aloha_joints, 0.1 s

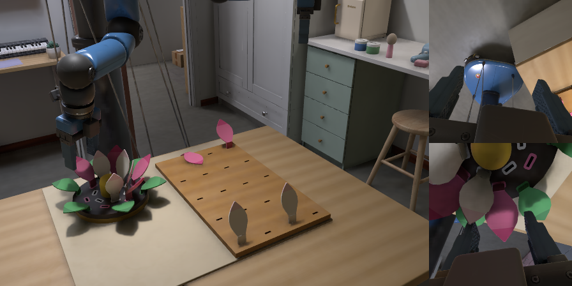R joints 87 -5 100 -9 -100 -71, 59 -521 106, -16 8 -98, -31 -95 -2, 62. L joints -22 32 82 0 -113 21, 571 22 280, 0 0 -100, 0 -100 0, 94. Torso joints 836. Base. Camera 552 -1325 581, -18 87 -45, 98 19 -3
[-0.376, 0.552, 1.429, -0.002, -1.979, 0.375, 1.00, 1.524, -0.092, 1.749, -0.164, -1.741, -1.231, 0.66, 0.836, 0.000, 0.000, 0.000]

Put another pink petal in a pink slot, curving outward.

[-0.376, 0.552, 1.428, -0.002, -1.978, 0.375, 1.00, 1.452, -0.103, 1.857, -0.170, -1.864, -1.387, 0.66, 0.836, 0.000, 0.000, 0.000]
